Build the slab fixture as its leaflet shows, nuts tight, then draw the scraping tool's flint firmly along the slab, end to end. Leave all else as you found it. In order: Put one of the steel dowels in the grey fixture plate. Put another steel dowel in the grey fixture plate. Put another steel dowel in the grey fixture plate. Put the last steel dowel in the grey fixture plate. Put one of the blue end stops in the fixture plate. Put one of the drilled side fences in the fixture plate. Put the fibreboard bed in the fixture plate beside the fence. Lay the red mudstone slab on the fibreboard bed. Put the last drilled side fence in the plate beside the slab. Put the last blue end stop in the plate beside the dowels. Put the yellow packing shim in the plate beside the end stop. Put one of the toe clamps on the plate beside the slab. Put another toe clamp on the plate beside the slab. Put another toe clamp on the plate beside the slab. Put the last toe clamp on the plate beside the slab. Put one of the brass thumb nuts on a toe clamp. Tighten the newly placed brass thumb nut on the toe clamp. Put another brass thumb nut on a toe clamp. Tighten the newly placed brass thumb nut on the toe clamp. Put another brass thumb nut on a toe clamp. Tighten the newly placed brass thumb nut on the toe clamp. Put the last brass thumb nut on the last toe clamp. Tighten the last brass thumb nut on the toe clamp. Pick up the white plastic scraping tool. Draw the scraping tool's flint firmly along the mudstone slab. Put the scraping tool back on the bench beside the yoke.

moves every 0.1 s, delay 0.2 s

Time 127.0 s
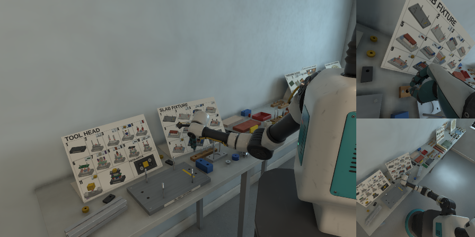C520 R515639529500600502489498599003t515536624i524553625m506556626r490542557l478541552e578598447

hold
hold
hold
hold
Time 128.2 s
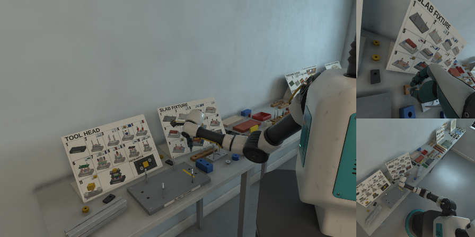C520 R512636523500600503495497600003t515536624i523553625m507556626r490543556l478541552e573599443

hold
hold
hold
hold
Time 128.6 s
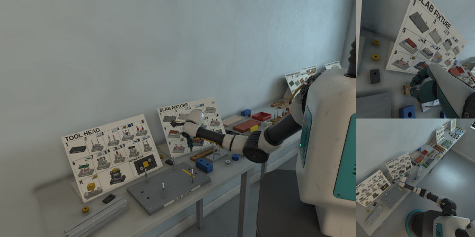C520 R512636524500600502495498600003t515536624i523553625m507556626r490543556l478541552e572599443

Rt499508498i500499500
hold
hold
R499500490500499500500
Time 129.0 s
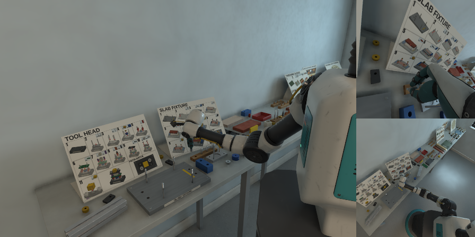C520 R512636523500600503495497600004t515536624i524553625m507556626r490543556l478541552e572599443

R497502480501498500500
R495505468501496500500
R493505463501495500500
R493507460500495500500
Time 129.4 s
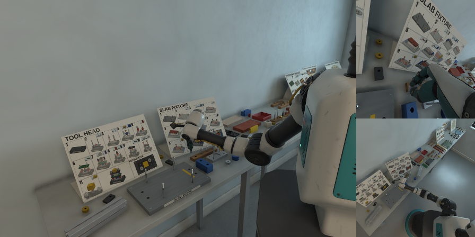C520 R511637519500600503494497600003t515536624i524554625m507556626r490543556l478541552e574601441

R493508461500496500500
R494510467500496500500
R495510476501497500500
R498506487
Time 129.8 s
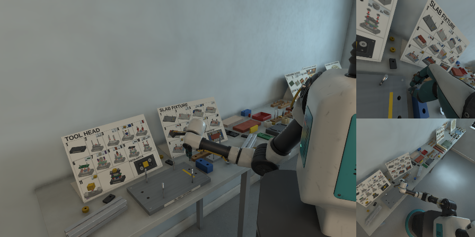C520 R509641502500600504487496599003t515536624i524554625m507556626r490543556l478541552e578608430

hold
hold
hold
R499503499499500500500
R498508498498500500500
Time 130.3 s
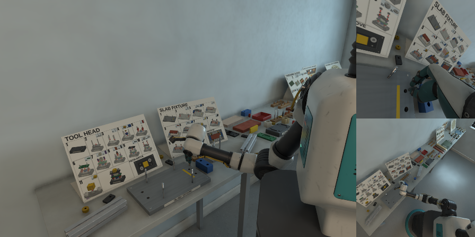C520 R508643499500600505485495599003t515536624i524554625m507556626r490543556l478541552e578610428

R498510497
R498507498
hold
R500500499
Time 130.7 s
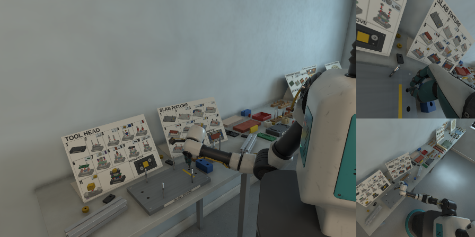C520 R508647499500600503485497599003t515536624i524554625m507556626r490543556l478541552e577610427

hold
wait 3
R500500499
R501502498
R501503498
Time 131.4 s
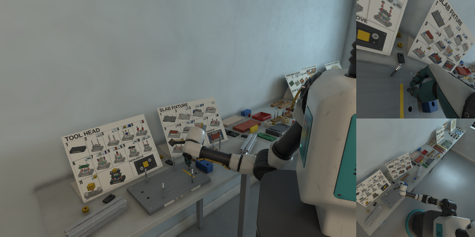C520 R507648499500600503485497599003t515536624i524554625m507556626r490543556l478541552e577610427

R500503499
R500503499
R500503499
R500503499501500500500
